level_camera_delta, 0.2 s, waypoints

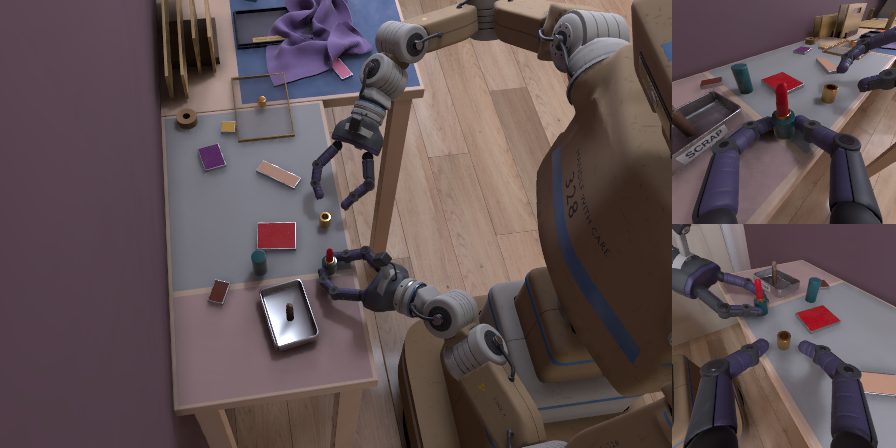R 25 1061 717, -37 45 -81, -91 0 42, 34, tips 0 -26 146, 0 25 147. L 23 1086 590, -77 34 53, 57 0 82, 20, tips 0 18 145, 0 -19 146. Base. Camera 1103, 2 85 53, 100 -3 0

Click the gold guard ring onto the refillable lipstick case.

R495510485500500500501t500500500i500500500 L500500500500500500486t500491496i500516494 B501500500
